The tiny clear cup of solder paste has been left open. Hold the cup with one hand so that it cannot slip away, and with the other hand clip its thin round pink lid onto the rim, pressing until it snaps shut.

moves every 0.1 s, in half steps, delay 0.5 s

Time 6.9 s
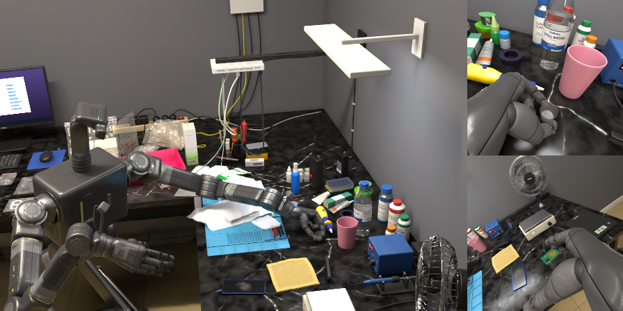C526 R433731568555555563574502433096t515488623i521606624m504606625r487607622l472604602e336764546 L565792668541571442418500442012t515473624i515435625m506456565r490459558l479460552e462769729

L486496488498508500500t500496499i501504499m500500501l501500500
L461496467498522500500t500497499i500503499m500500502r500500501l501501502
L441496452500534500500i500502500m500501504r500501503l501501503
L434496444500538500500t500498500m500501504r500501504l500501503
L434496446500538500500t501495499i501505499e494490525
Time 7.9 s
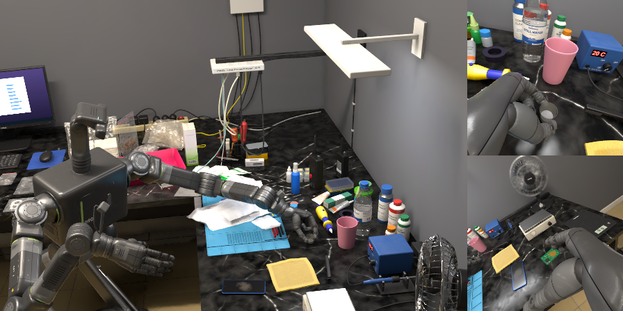C526 R433731568555555563574502433096t515488623i521606624m504606625r487607622l472604602e336764546 L553789658526570434407500463012t515473624i515434626m506457568r490459561l478460555e460768735

L416496482500538500500m500500502l500501501
L418496482500538500500m500500502r500500502l500501501
L418498482500538502500t500497500i500503500l500500501
L418498482500538502500t501493499i501507499m500499500r500500499
L420502483500536500500t501490498i501510498m500500497r500500497l501499498
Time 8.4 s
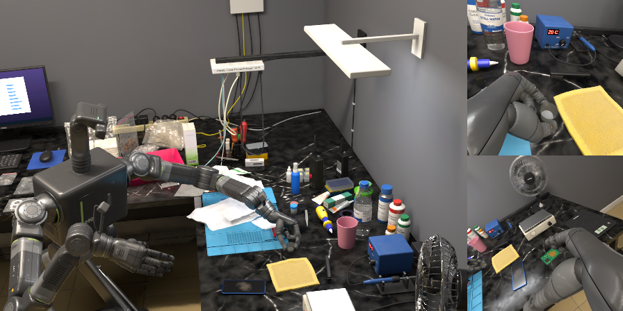C526 R433731568555555563574502433096t515488623i521606624m504606625r487607622l472604602e336764546 L533789649503570429400500496012t515473625i515434626m507457570r490459562l479460556e457764745

L426506484500530500500t501493498i501507498
L441514486500522500500t501495499i501505499m500500497r500500497l501499498
L461520491t500496499i500504499r500499498
L479516494t500497499i500503499r500499500
L490508498i500502499m500500501r500500501l500501501
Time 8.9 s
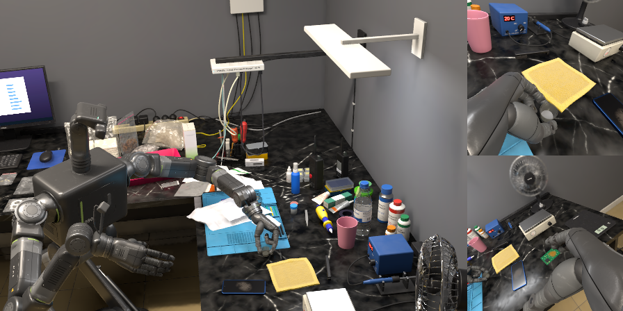C526 R433731568555555563574502433096t515488623i521606624m504606625r487607622l472604602e336764546 L510790644479570432405500530012t515473625i515435625m507456571r490459563l478460557e456757752

Lt500498500m500500502r500500502
Lm500500503r500500502l500501502
Lt501494499i501506499m500500501r500500501l500500501
Lt500495499i500504500
Lt500504501i500493502m499500501
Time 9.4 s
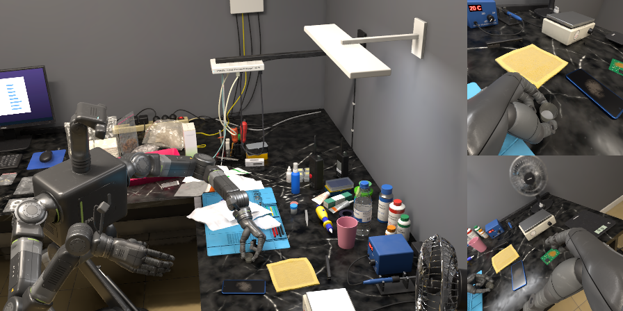C526 R433731568555555563574502433096t515488623i521606624m504606625r487607622l472604602e336764546 L499794642470571436409500542012t515473624i515435625m507456568r490459560l479459555e455758753

Lt500518502i499479502m499500502r500500501
Lt499532500i498466499r500500502l501500501
Lt500533497i500474498m500500502l501501502
Li501482497m500500503r500500502l500501503
Lt501511498i502491498r500500502l500500502
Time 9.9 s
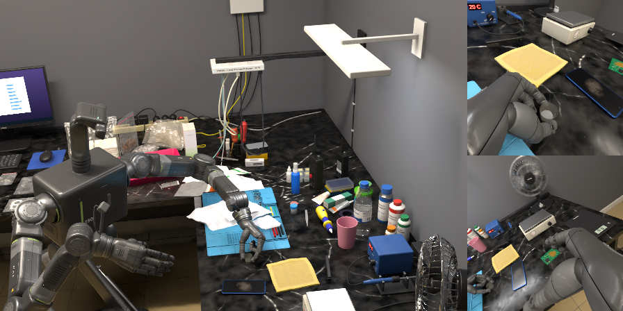C526 R433731568555555563574502433096t515488623i521606624m504606625r487607622l472604602e336764546 L499794642470570436409500542012t515473624i515435626m507456570r490459562l478460556e454758753

Ll500500501
Lt500501500r500501501
Li500499500
hold
Ri499500500m500490500r500497501
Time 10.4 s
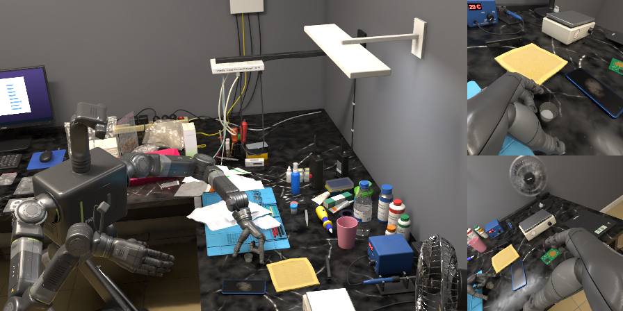C526 R433731568555555563574502433096t515488623i521606624m504606625r487607622l472604602e336764546 L499794642470571436409500542068t515510623i515397625m506457574r490459565l479461559e454758753

Ri497500500m500466493r500476499l501488505
Ri495500500m501446471r501442481l505457504
Ri495500500m502452457r502441455l507438480
Rm501475463r503464451l505452456
Rl503480459
Rm501498493
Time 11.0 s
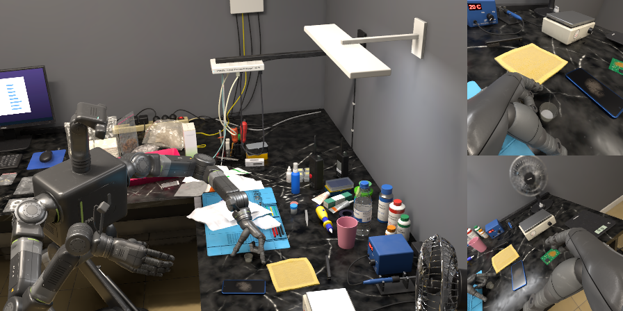C526 R433731568555555563574502433096t515488623i520606624m504599625r487604622l472604603e336764546 L499794642470570436409500542071t515512623i516396624m506457574r490460566l479461560e454758753

Rm501500495r500500497l500501492
Rm500500496r500500498
R505504509500498500500t500504501i500490502r500501496 L501486504t500496501i500504501
R528518527498494500500t500510502i500484502 L505460517t500491501i500510501
R547532544496492501500t500511501i500485501 L514436535500498500500t500489501i500512501
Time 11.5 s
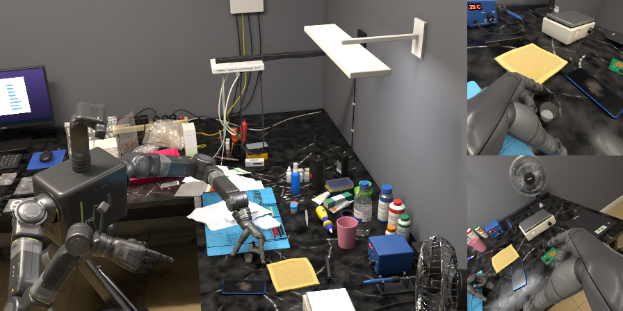C526 R433731568555555563574502433072t515488623i515605624m506544579r490539571l479538565e336764546 L499794642470570436409500542071t515512623i516396624m506457574r490460566l479461560e454758753

R554538554493490503500t500513500i500489500 L525430557502490500500t500489500i500509499
R554538554493490503500t500510500i500489500 L534440575506480501500t500489495i500509490
R554536552496490501500t500511500i500489500 L539460584508472503500t500488488i500511484
R554538552496490501500t500512500i500496500e550518529 L542476588510466504500t500488483i500510484
R554538552496490501500t500510500i500496500e550518531 L542488588512464502500t500493489i500503493
